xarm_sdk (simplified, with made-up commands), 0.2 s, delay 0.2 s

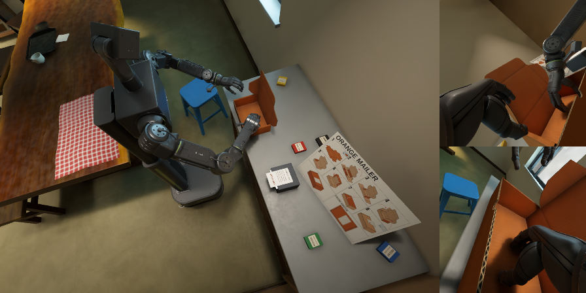R 527 -29 15, 0 1 -100, 46 89 1, 47, tips 12 8 104, 17 68 105, 3 69 105, -11 71 102, -23 73 92. L 498 139 139, 55 -45 -71, -55 45 -71, 50, tips 12 -8 105, 17 -70 105, 3 -71 105, -10 -71 102, -23 -73 91. Base. Camera 305 -661 1119, -1 45 -89, 95 -27 -14
right.set_servo_cartesian([527.3, -29.5, 14.6, 179.5, -0.1, 152.6])
right.set_gripper_position(501)
right.move_thumb(12.1, 8.4, 104.1)
right.move_index(17.1, 67.9, 105.4)
right.move_middle(3.4, 69.1, 105.0)
right.move_ring(-10.8, 70.7, 102.3)
right.move_little(-22.8, 72.6, 92.1)
left.set_servo_cartesian([498.2, 139.0, 139.0, -134.9, 0.0, -129.4])
left.set_gripper_position(528)
left.move_thumb(12.5, -7.8, 104.6)
left.move_index(17.4, -70.5, 105.3)
left.move_middle(3.5, -70.5, 104.9)
left.move_ring(-10.4, -71.2, 102.1)
left.move_little(-23.1, -72.9, 91.5)
base.move(0.0, 0.0, 0.0)

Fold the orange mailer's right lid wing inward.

right.set_servo_cartesian([527.8, -32.0, 44.7, 180.1, -0.2, 153.0])
right.set_gripper_position(506)
right.move_thumb(13.0, 9.1, 104.4)
right.move_index(17.2, 69.7, 105.7)
right.move_middle(3.3, 70.0, 105.4)
right.move_ring(-10.8, 70.8, 102.3)
right.move_little(-22.6, 72.5, 92.0)
left.set_servo_cartesian([495.9, 125.1, 143.0, -141.1, 0.3, -133.4])
left.set_gripper_position(532)
left.move_thumb(12.5, -7.9, 104.7)
left.move_index(17.4, -70.7, 105.4)
left.move_middle(2.6, -70.8, 105.1)
left.move_ring(-10.5, -71.9, 102.1)
left.move_little(-22.9, -72.1, 91.3)
base.move(0.1, 0.0, 0.0)
